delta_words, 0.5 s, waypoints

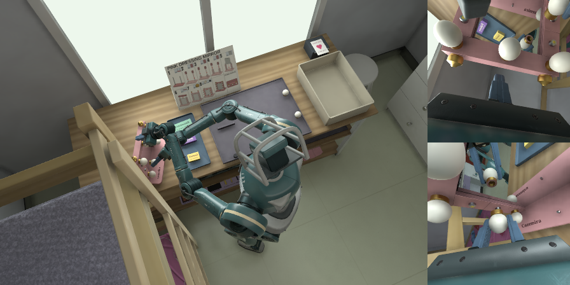R -417 1644 626, -73 51 -46, 5 71 70, 34. L -471 1494 705, -82 57 6, -7 0 -100, 0. Base. Camera 1800, -5 91 41, 100 6 0

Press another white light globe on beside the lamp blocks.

R right 0 close 34 L left 7 down 47 near 1 tipaway 1 open 1 B500500500
